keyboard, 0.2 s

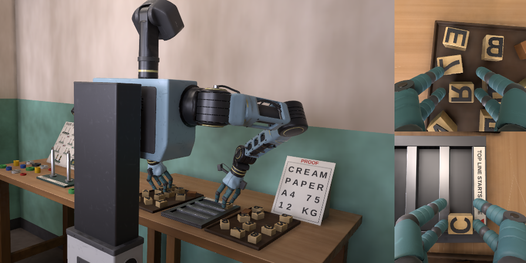R 127 446 1375, -31 92 24, 60 -1 80, 37, tips 19 -27 131, 19 27 131, -19 27 131, -19 -26 131. L -144 448 1554, 24 92 32, 80 0 -60, 46, tips 19 31 131, 19 -31 131, -19 -31 131, -19 31 131. Base. Camera 484, 0 12 99, 100 -4 0

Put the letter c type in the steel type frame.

R> r1 s1 z9 middle 0 2 0 ring 0 -1 -1 L> x9
